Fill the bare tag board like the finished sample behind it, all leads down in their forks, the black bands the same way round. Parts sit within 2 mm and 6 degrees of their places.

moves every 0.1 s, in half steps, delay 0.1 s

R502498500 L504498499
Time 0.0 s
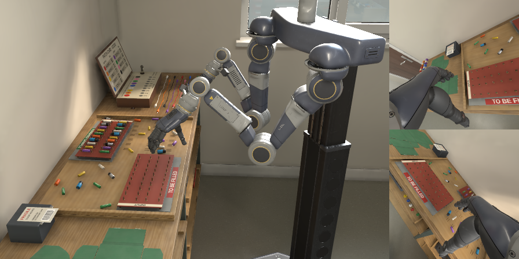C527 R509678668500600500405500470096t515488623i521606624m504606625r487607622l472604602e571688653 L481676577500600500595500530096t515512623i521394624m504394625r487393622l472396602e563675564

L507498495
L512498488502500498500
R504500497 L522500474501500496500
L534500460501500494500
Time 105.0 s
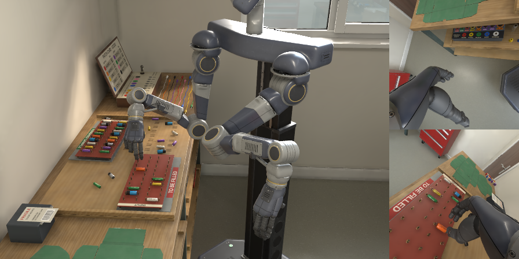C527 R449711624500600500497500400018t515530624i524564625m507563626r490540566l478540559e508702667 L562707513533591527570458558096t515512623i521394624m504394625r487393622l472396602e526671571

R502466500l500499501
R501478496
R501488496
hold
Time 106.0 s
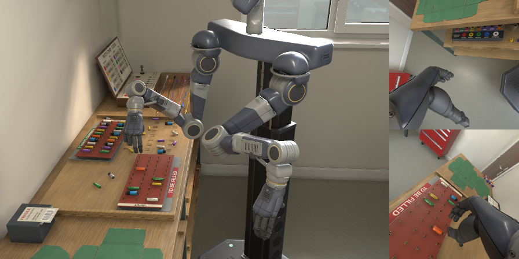C527 R449705624500600500497500400018t515530624i524564625m507563626r490540566l478539560e502701666 L561707513533591527570458558096t515512623i521394624m504394625r487393622l472396602e525671571

B475475477
B466467469
B460462464
B457459462
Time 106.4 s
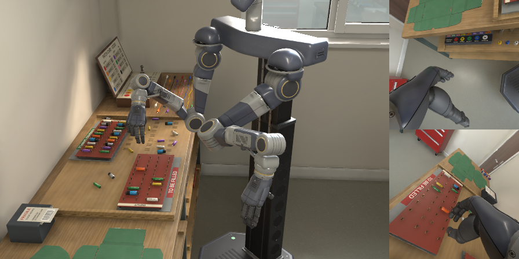C527 R450705650500600500489500401019t515530624i524564625m507563626r490540566l478539560e506701684 L553707530535591525574458552096t515512623i521394624m504394625r487393622l472396602e522671588

B458460463
B463464466
B470470472
B478478480
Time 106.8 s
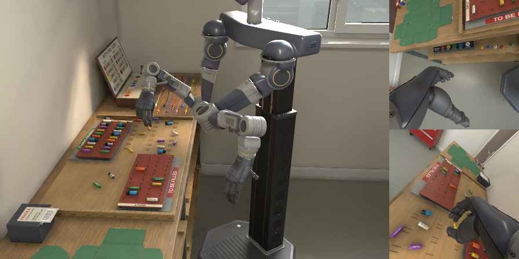C527 R455705688500600500478500402019t515530624i524564625m507563626r490540566l478539560e514701715 L545707557537591520579458544096t515512623i521394624m504394625r487393622l472396602e520671618

B488489489
hold
hold
R501500494
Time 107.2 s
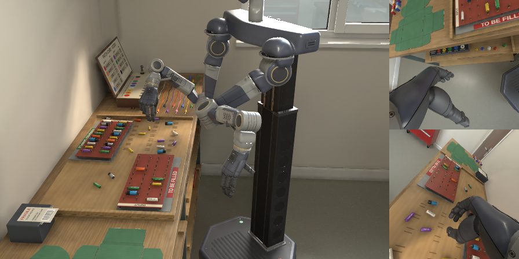C527 R457704697500600500475500403019t515530624i524564625m507563626r490540566l478539560e518701726 L543707564538591519581458542096t515512623i521394624m504394625r487393622l472396602e520671628

hold
hold
hold
hold
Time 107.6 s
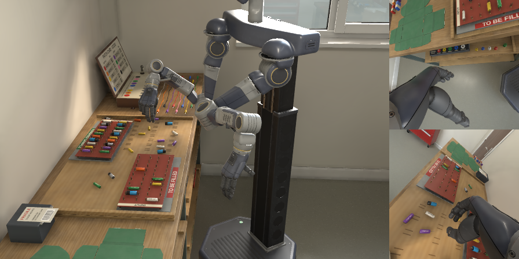C527 R457705696500600500476500403019t515530624i524564625m507563626r490540566l478539560e518701726 L543707563538591519580458542096t515512623i521394624m504394625r487393622l472396602e520671628

hold
hold
hold
R497504509t500499500i500501500m499502499
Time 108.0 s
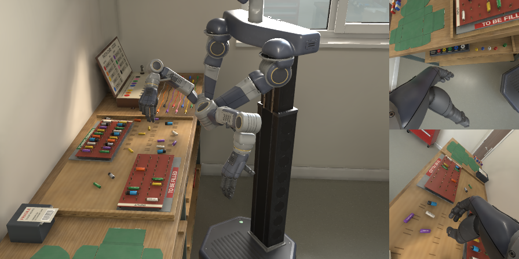C527 R457705696500600500476500403019t515530624i524564625m507563626r490540566l478539560e518701726 L543707563538591519580458542096t515512623i521394624m504394625r487393622l472396602e520671628

R491512518
R478522530500498500500
R466532544500496500500
R454544558500496500500
